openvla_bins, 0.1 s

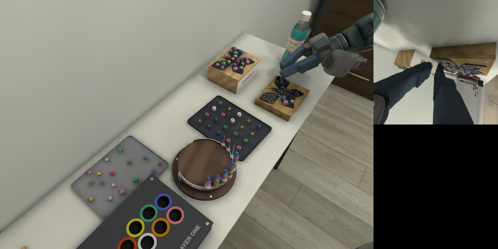R 301 -161 782, -85 41 33, 13 77 -62, 10. Base. Camera 565, 0 -63 -78

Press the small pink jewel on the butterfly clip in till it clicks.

128 125 124 128 128 128 30 128 128 128
